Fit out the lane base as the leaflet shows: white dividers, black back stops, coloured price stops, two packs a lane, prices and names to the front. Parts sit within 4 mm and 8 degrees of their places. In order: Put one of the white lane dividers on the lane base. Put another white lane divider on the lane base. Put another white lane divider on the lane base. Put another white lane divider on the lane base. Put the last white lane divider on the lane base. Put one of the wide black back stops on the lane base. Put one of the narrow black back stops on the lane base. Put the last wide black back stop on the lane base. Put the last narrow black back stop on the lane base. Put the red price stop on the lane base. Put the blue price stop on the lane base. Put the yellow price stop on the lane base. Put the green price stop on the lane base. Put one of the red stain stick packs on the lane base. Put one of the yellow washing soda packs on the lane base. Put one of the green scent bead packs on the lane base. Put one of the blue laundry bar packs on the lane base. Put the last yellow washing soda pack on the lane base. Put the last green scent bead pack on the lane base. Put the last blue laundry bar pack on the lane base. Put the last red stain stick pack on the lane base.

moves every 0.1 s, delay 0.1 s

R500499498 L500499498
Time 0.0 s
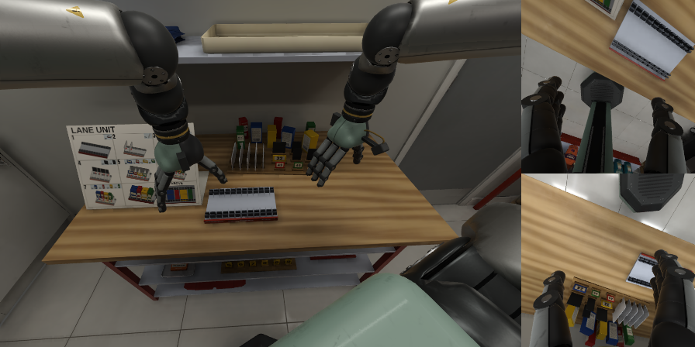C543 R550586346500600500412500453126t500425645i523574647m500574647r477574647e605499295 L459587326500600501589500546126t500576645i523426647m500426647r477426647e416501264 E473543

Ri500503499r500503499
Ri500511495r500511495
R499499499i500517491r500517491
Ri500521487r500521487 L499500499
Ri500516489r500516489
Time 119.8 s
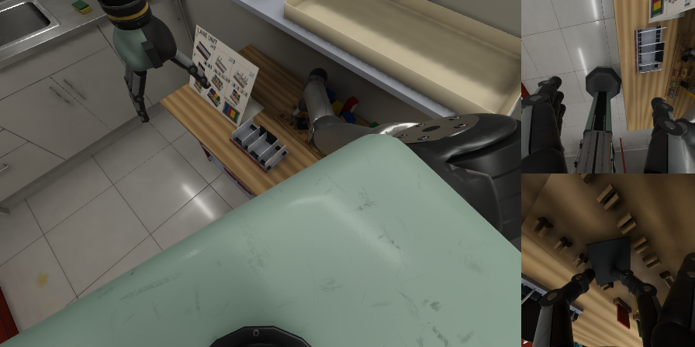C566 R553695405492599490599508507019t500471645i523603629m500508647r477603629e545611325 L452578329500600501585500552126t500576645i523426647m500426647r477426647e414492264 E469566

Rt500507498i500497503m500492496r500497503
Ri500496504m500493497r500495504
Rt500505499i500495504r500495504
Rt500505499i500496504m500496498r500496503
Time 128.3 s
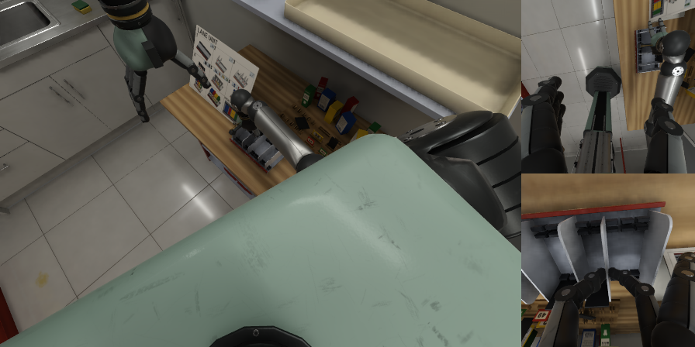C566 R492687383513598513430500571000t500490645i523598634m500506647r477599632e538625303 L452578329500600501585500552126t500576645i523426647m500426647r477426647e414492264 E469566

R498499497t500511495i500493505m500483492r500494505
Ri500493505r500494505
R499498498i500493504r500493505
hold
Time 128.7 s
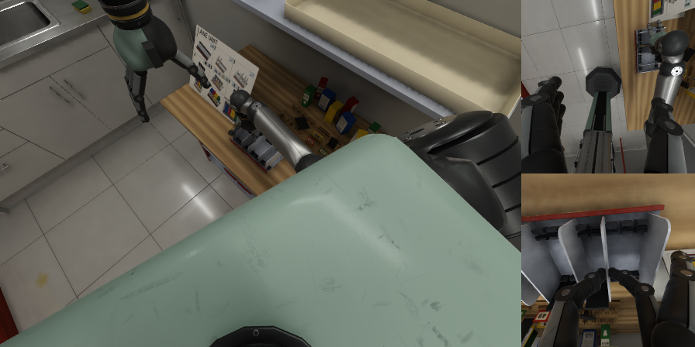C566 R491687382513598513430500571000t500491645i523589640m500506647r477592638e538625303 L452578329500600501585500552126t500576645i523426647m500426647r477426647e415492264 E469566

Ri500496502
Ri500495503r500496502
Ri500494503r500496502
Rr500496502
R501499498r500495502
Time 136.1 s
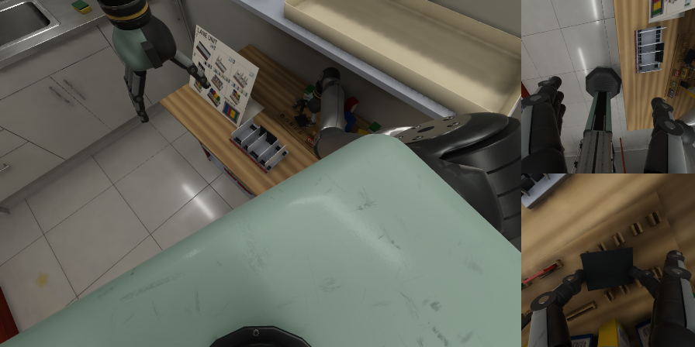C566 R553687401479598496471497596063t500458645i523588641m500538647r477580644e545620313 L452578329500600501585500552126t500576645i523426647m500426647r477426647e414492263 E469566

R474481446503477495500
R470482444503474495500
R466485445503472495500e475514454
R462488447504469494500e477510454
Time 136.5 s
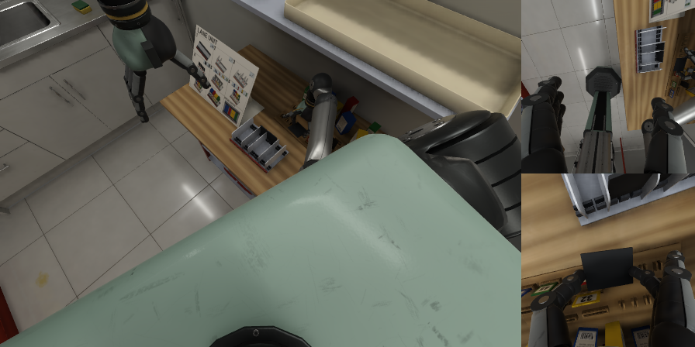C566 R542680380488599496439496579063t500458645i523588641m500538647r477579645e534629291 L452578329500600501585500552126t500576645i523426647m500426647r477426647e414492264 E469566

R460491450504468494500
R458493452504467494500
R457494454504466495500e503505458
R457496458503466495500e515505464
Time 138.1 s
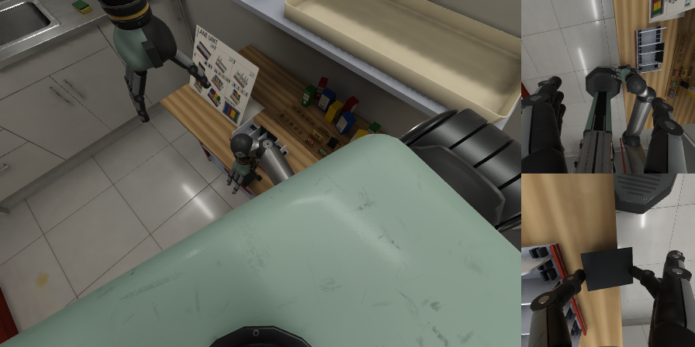C566 R486694331500600499428499430063t500458645i523588641m500538647r477579645e538633267 L452578329500600501585500552126t500576645i523426647m500426647r477426647e415492264 E469566

hold
R500499498
hold
hold
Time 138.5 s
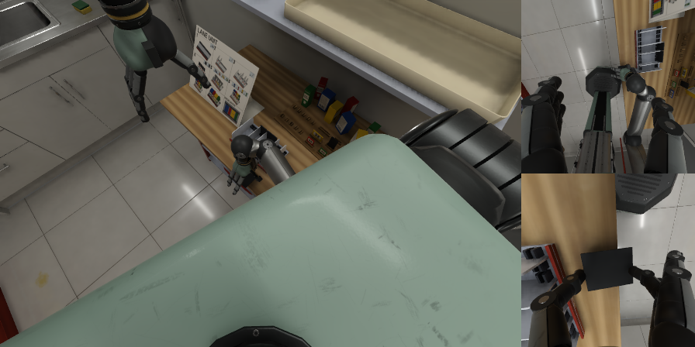C566 R486695331499600499429498430063t500458645i523588641m500538647r477579645e538633266 L452578329500600501585500552126t500576645i523426647m500426647r477426647e415492264 E469566

Re504500499
Re507501497
Re508501497
Re507501498
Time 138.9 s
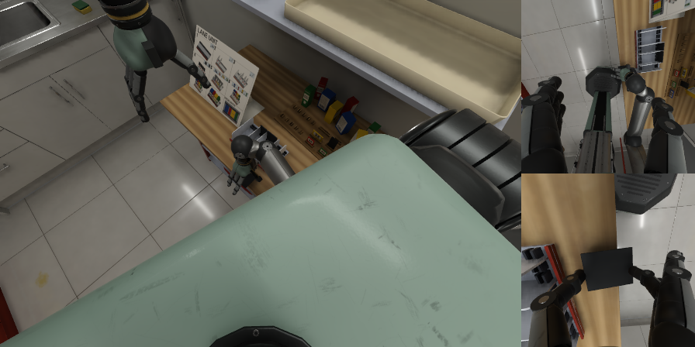C566 R486695331499600499429498430063t500458645i523588641m500538647r477579645e541634265 L452578329500600501585500552126t500576645i523426647m500426647r477426647e415492264 E469566

R500499499e507500499
Re507500499
hold
R500499499500500500500e505500500
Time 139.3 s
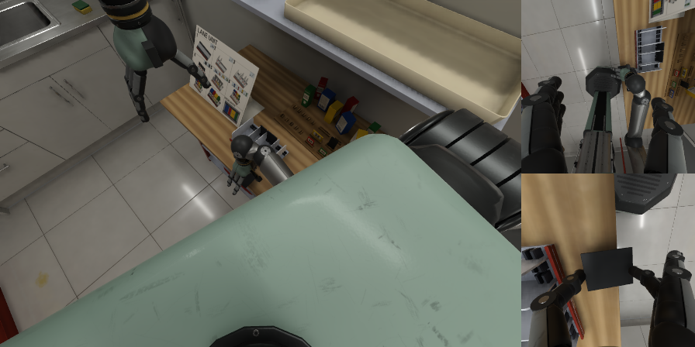C566 R486695331499600499429498430063t500458645i523588641m500538647r477579645e543634264 L452578329500600501585500552126t500576645i523426647m500426647r477426647e414492264 E469566

R500499499498500500500e499500500
R500500500496501500500
R499501501495501500500
R499501501494500500500
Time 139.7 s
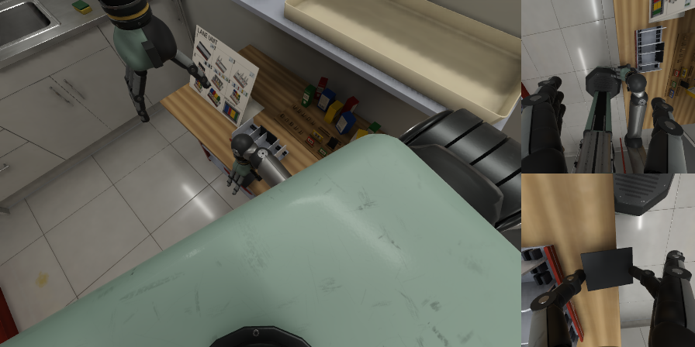C566 R485695332499600495428495431063t500458645i523588641m500538647r477579645e540633264 L452578329500600501585500552126t500576645i523426647m500426647r477426647e414492264 E469566

R500501500493500500500
R500501500493500500500
R500501501494500500500
R500501500494500500500
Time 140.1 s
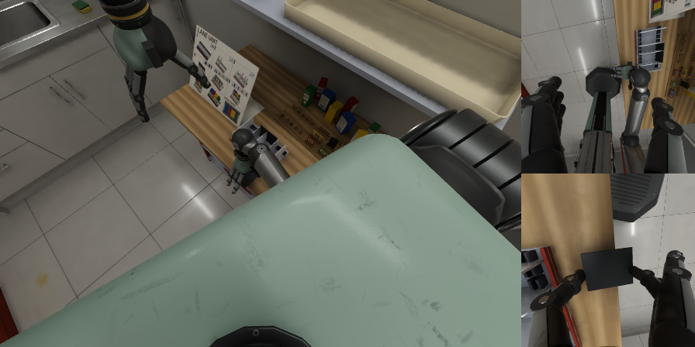C566 R485696332498599484428488431063t500458645i523588641m500538647r477579645e533633265 L452578329500600501585500552126t500576645i523426647m500426647r477426647e415492264 E469566

R499501500496500500500
R500503499498500500500
R500504499
R500505499
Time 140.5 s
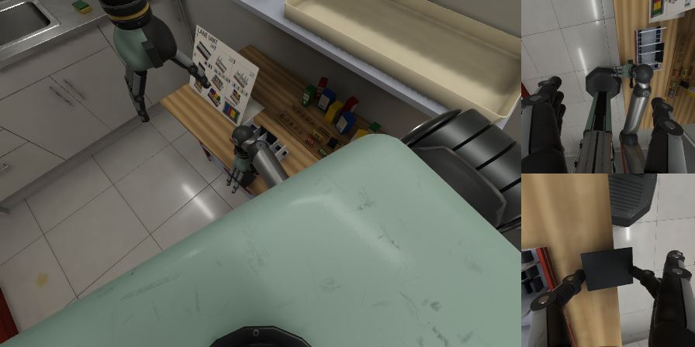C566 R485697332498598479428484432063t500458645i523588641m500538647r477579645e531632266 L452578329500600501585500552126t500576645i523426647m500426647r477426647e415492264 E469566

R501504499
R501504499
R500504499
R500499499
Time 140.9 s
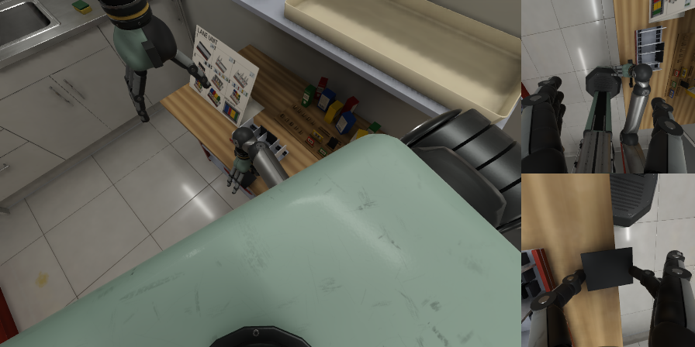C566 R485699332498598480428485432063t500458645i523588641m500539647r477579645e532632267 L452578329500600501585500552126t500576645i523426647m500426647r477426647e414492264 E469566

hold
hold
hold
hold
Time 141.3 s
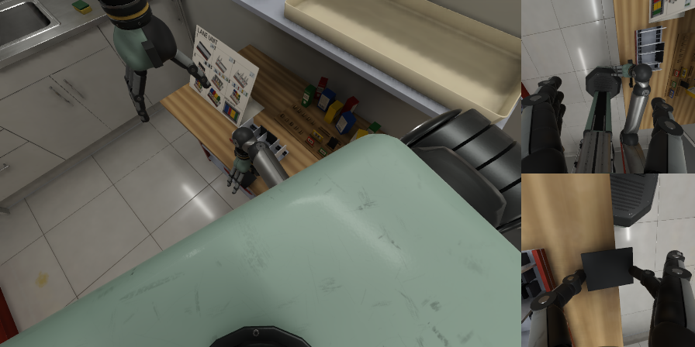C566 R485699332498598479428485432063t500458645i523588641m500539647r477579645e531632267 L452578329500600501585500552126t500576645i523426647m500426647r477426647e415492264 E469566

hold
R500499499t500509499m500486497r500499500
R500498499t500503500m500495500
Rt500499500i500501500m500501500r500501500
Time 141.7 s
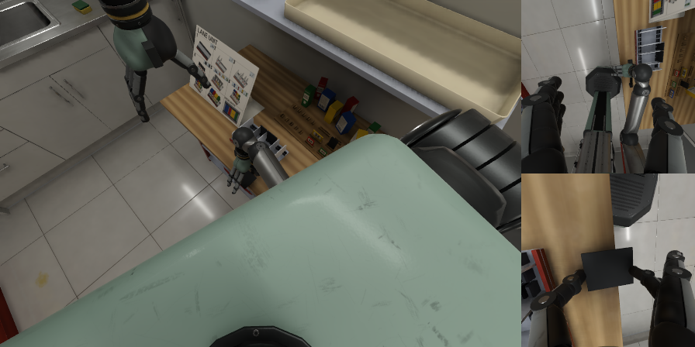C566 R485699332498598479428484432063t500458645i523588641m500539647r477578645e531632267 L452578329500600501585500552126t500576645i523426647m500426647r477426647e415492264 E469566

Rr500501500
Rt500499500m500501500
Rt500498500m500501500
R500498499t500496500m500504500r500503499
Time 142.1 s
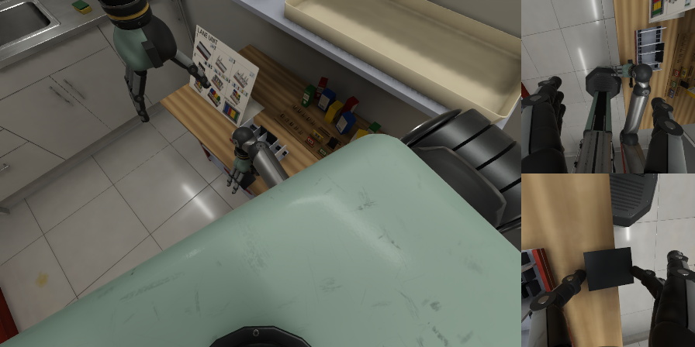C566 R485699332498598479428484432065t500457645i523588640m500540647r477579645e531632267 L452578329500600501585500552126t500576645i523426647m500426647r477426647e415492264 E469566

R500497499t500493500i500508495m500507500r500513493
R500493499t500495500i500511492r500514492
R500487499i500510492m500504499r500511493
R500483499501500499500i500508494r500508494
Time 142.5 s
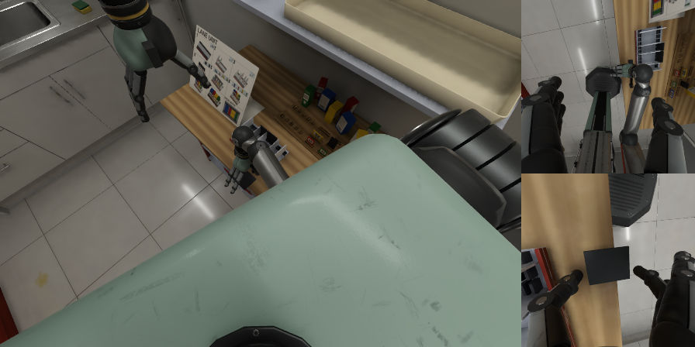C566 R485696332498598479428484432077t500452645i523597634m500547647r477592638e531632266 L452578329500600501585500552126t500576645i523426647m500426647r477426647e415492264 E469566

R500483498502499499500r500507494e505501500
R498488495505497497500i500504497r500508494
R497494493509496494500r500507494
R495498492512495493500
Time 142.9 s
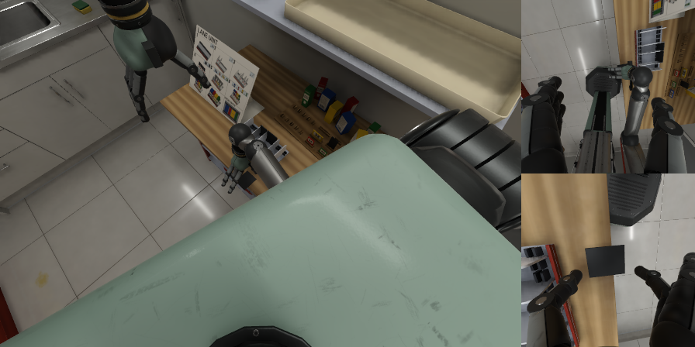C566 R484691331504599487430494429078t500452645i523603629m500547646r477600631e537633266 L452578329500600501585500552126t500576645i523426647m500426647r477426647e415492264 E469566

R495501491514495492500
R494503489514494492500
R494504490515494492500t500501500m500498500
R494504490515494492500t500505500m500494500
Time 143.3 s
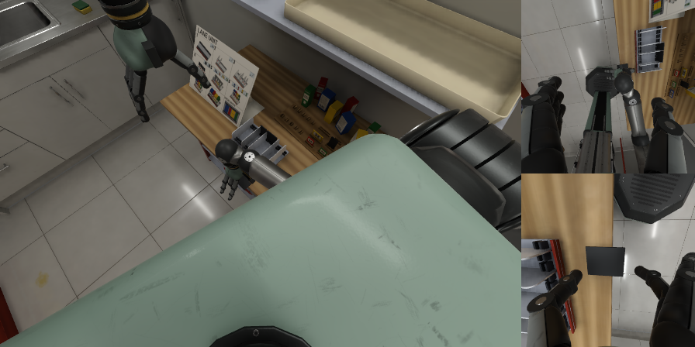C566 R482692328516598510437518424078t500452645i523602630m500547646r477603629e550633277 L452578329500600501585500552126t500576645i523426647m500426647r477426647e414492264 E469566

R495505489514494492500t500508500m500491500
R494505489514494493500t500511500m500489500
R494504489514494493500t500509500m500489500
R495504490514494492500t500510500m500488500
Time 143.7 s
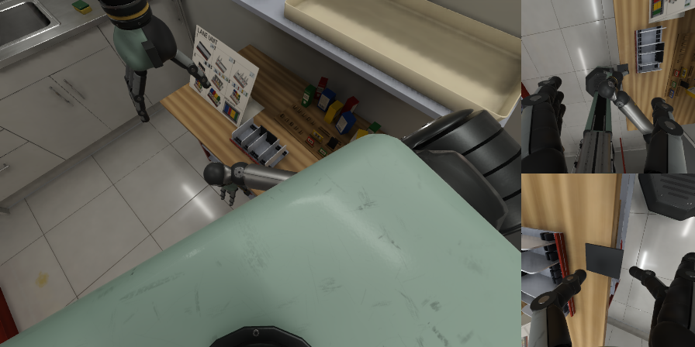C566 R479694324526591533447542426058t500461645i523602630m500536646r477603629e552629294 L452578329500600501585500552126t500576645i523426647m500426647r477426647e414492264 E469566

R496505491514494492500t500511500m500488500
R497505492513495493500t500512500m500488500
R498505494512495493500t500512500m500490500
R499505496509496495500t500507500m500495500
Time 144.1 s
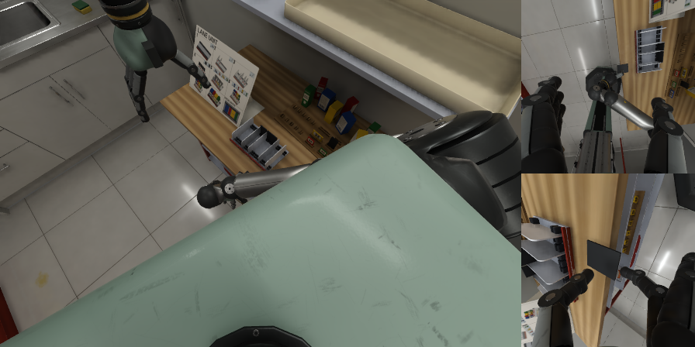C566 R479696322532579553459562433032t500473645i523602630m500522647r477603629e544625303 L452578329500600501585500552126t500576645i523426647m500426647r477426647e415492264 E469566

R500504498505498497500t500505500m500497500
R501502499t500502500m500498500
R501500498501500500500t500505499i500499500m500492498r500497502
R500499498t500502500i500501499m500499500r500501500
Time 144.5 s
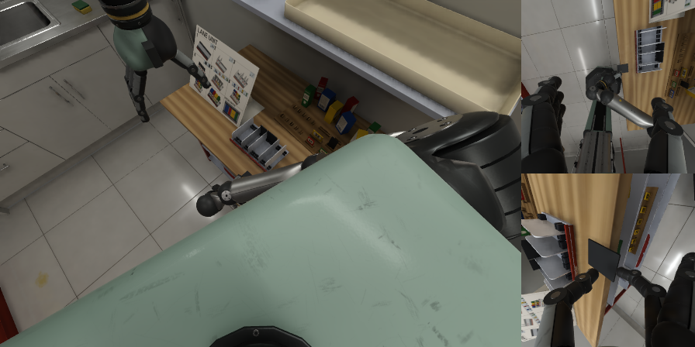C566 R479698322533575557462566435023t500477645i523601631m500518646r477602630e542625304 L452578329500600501585500552126t500576645i523426647m500426647r477426647e415492264 E469566

R500499499500500500500t500504499i500501499m500496499r500500501
R499500500t500501500i500504496m500503501r500502499
R499503501
R499506503501500500500
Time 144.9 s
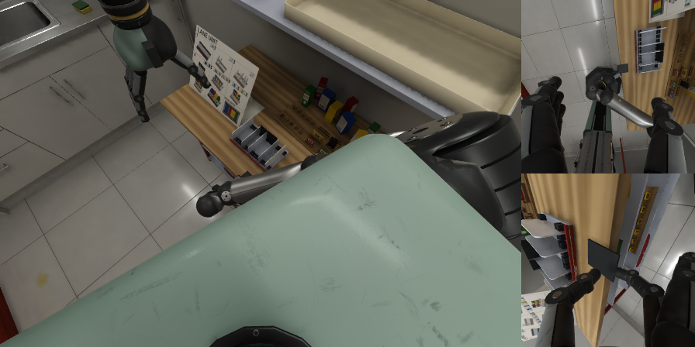C566 R478698322533575557462566435020t500480644i523600632m500517646r477603629e541625304 L452578329500600501585500552126t500576645i523426647m500426647r477426647e415492264 E469566

R501508505i500502498
R503509506
R504508506
R504507505
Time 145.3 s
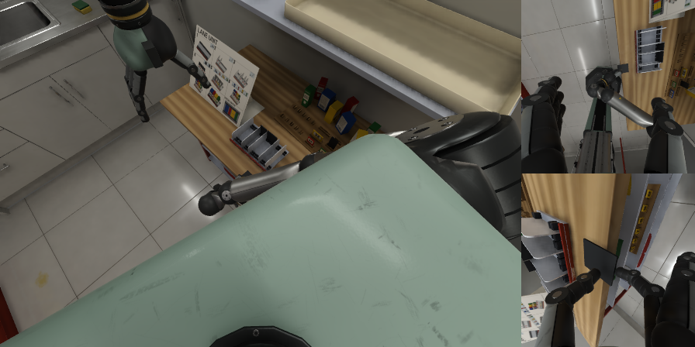C566 R479702325534574558462567436021t500480645i523599633m500519646r477603629e540624305 L452578329500600501585500552126t500576645i523426647m500426647r477426647e415492264 E469566

hold
Ri500503498
Rt500501500i500504496m500499500
Rt500504500m500495500
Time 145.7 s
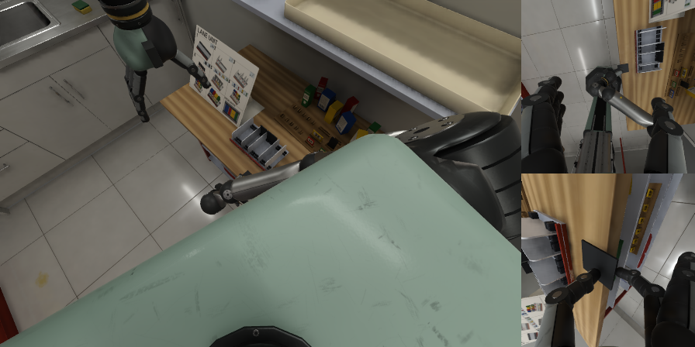C566 R480703325533575558462567436021t500480645i523600631m500518646r477603629e541624305 L452578329500600501585500552126t500576645i523426647m500426647r477426647e415492264 E469566

hold
Rt500504500m500495500
Rt500504500m500495500
Rt500504500m500495500
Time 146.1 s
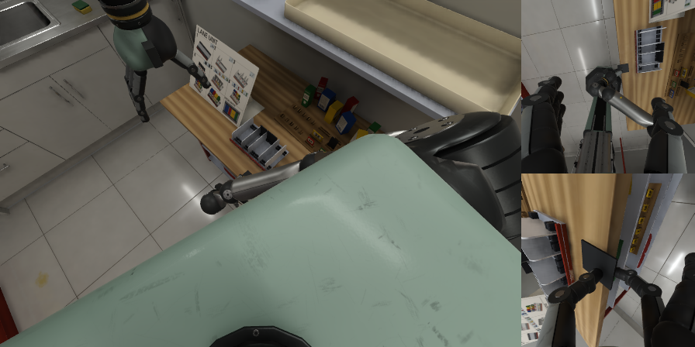C566 R480703325533575558462567436011t500484645i523602629m500513647r477603629e541624305 L452578329500600501585500552126t500576645i523426647m500426647r477426647e415492264 E469566

Rt500504500m500495500
Rt500501500m500497499
Rt500504498i500498502m500491496r500498502
Rt500508496i500495504m500486492r500495505
R500500499t500509496i500494505m500485493r500493506
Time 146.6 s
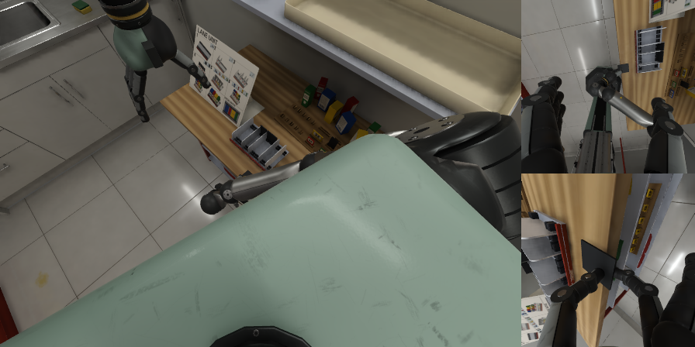C566 R480703325534575558462567436007t500486645i523602630m500510646r477602630e541624305 L452578329500600501585500552126t500576645i523426647m500426647r477426647e415492264 E469566

Rt500510496i500494505r500493505
Ri500494505r500494505
Ri500493505r500493505
R500499499i500493504r500493504
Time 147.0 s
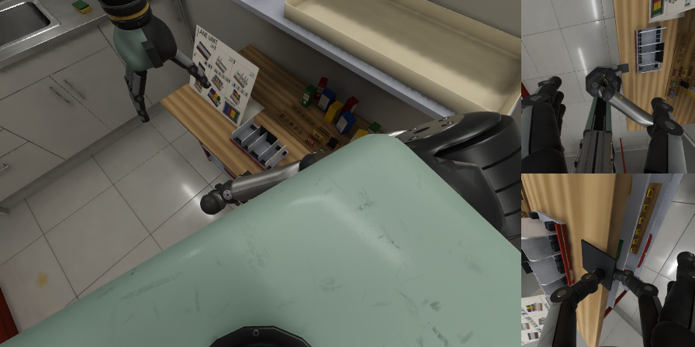C566 R480703325534574558462567436005t500487644i523595636m500509646r477594636e540624305 L452578329500600501585500552126t500576645i523426647m500426647r477426647e415492264 E469566

R501494499498501502500i500493504r500496503
R501488500497501503500i500493504
R501484500496500504500i500494504r500503498
R501482500496500505500i500494503
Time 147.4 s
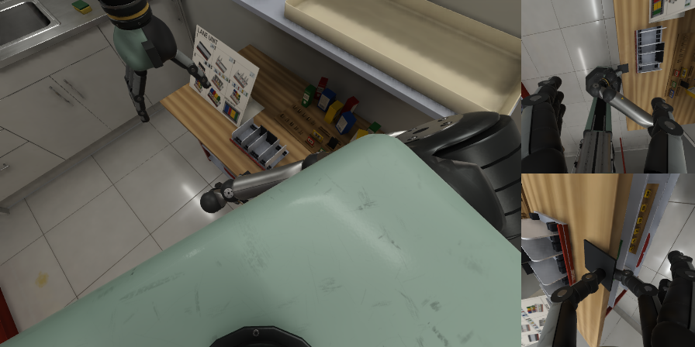C566 R480700325532577555460564434002t500488644i523586641m500508645r477588641e545624305 L452578329500600501585500552126t500576645i523426647m500426647r477426647e415492264 E469566

R501481500495500505500i500494503
R501481500495500504500i500494503r500499500
R501483499496500504500
R501485500497500504500t500509497m500490496r500497501
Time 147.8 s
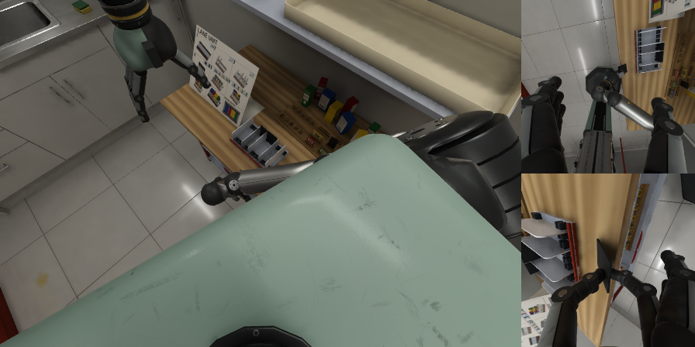C566 R480692325526583549455556430000t500488644i523579644m500505644r477588641e552625304 L452578329500600501585500552126t500576645i523426647m500426647r477426647e414492264 E469566

R500491500r500495503
Rr500494503
hold
R500499499
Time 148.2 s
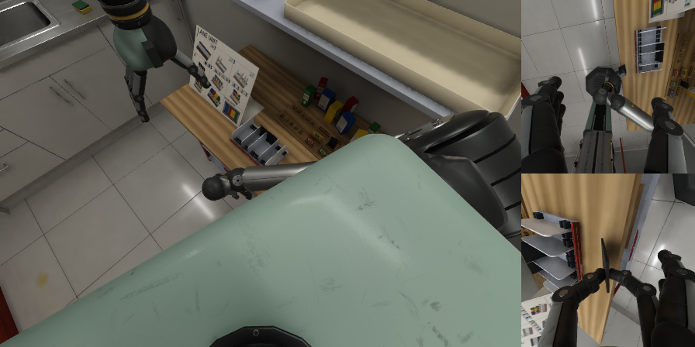C566 R480689326524585548454553429000t500489644i523578645m500506645r477582643e553625303 L452578329500600501585500552126t500576645i523426647m500426647r477426647e414492264 E469566

R501498499t500509496r500497501
R502493501500501501500
R503487504499502502500
R506480511496506504500
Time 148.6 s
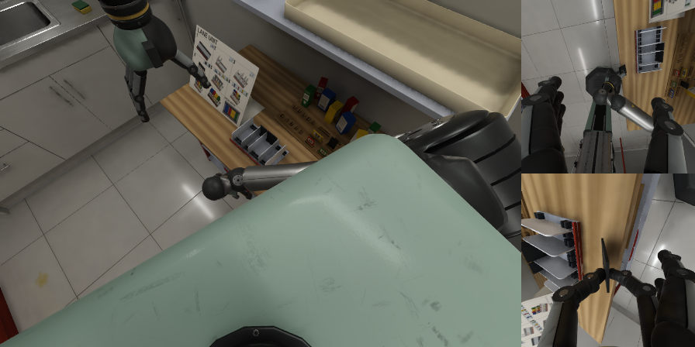C566 R480687326523585547453552429000t500489644i523578645m500506645r477579645e555625302 L452578329500600501585500552126t500576645i523426647m500426647r477426647e415492264 E469566

R510474519494509507500
R513472527493511509500
R513473532492513510500
R512474537492514511500
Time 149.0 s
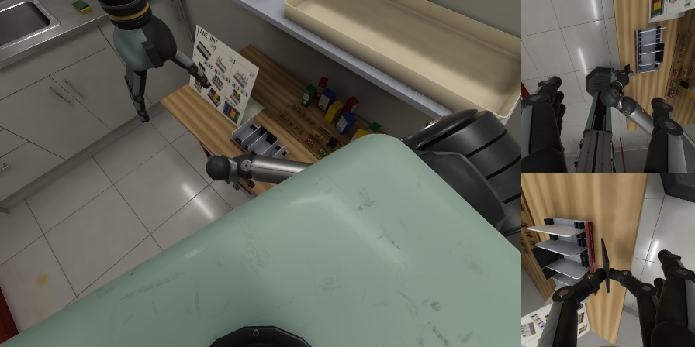C566 R484677336519591536438539432000t500489644i523578645m500506645r477578645e560629292 L452578329500600501585500552126t500576645i523426647m500426647r477426647e414492264 E469566

R511476541493513511500
R510480546494513511500
R508485550495512512500
R506490553496511513500
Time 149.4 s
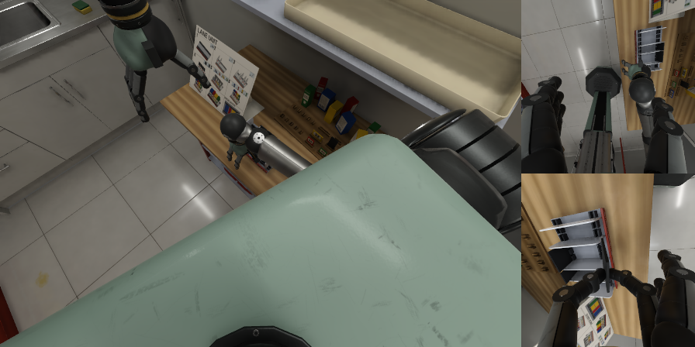C566 R489668354508597522420520443000t500489644i523578645m500506645r477578645e549632284 L452578329500600501585500552126t500576645i523426647m500426647r477426647e414492264 E469566

R505494554497510513500
R503497555498510513500
R502499553498509512500t500510495m500491497r500499501
R501500548498508511500
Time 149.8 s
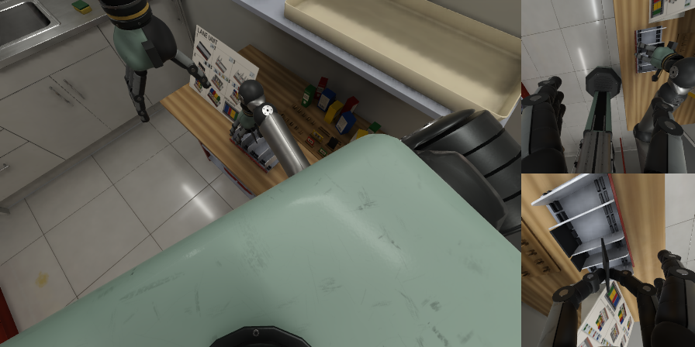C566 R492666377492598516411500455000t500489644i523578645m500506645r477578645e533629290 L452578329500600501585500552126t500576645i523426647m500426647r477426647e414492264 E469566

R500501539499506509500
R500501527500504506500
R500501516500503503500m500489496
R499500507
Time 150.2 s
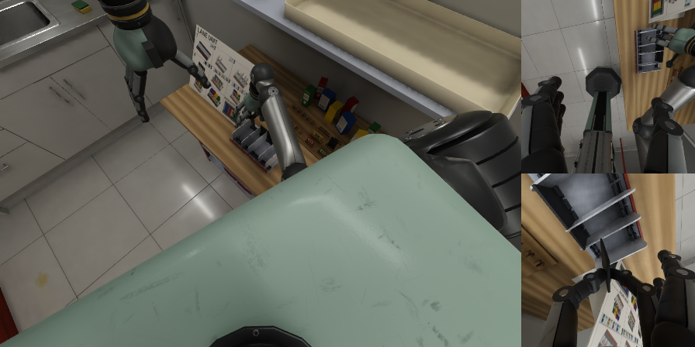C566 R492668392481597514408488463000t500490643i523578645m500507646r477578646e526625297 L452578329500600501585500552126t500576645i523426647m500426647r477426647e415492264 E469566

R499498501501501501500
hold
hold
R500499500499500501500
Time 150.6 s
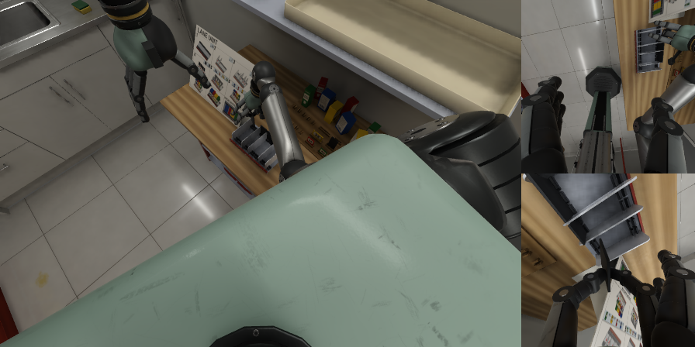C566 R492668394480597515408487464000t500490643i523578645m500506646r477578646e525625297 L452578329500600501585500552126t500576645i523426647m500426647r477426647e414492264 E469566

R500501500498500503500
R500503500498500504500
R500505499499500503500
R502507500500497502500
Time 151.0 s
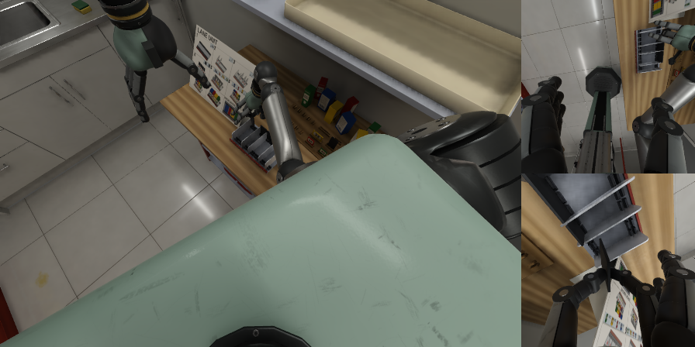C566 R492669394476596513408482465000t500490643i523578645m500506646r477578646e523624298 L452578329500600501585500552126t500576645i523426647m500426647r477426647e415492264 E469566

R503508501500493501500
R503507503500489500500
R504507503500485500500
R504507503501483500500
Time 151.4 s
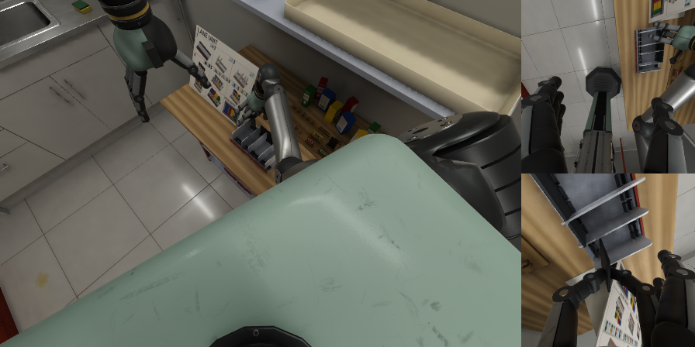C566 R493673395474596509414481453000t500490643i523578645m500506646r477578646e522622301 L452578329500600501585500552126t500576645i523426647m500426647r477426647e414492264 E469566

R504506503501483500500
R504506503500484500500
R504506502500485500500
R502507501500489500500
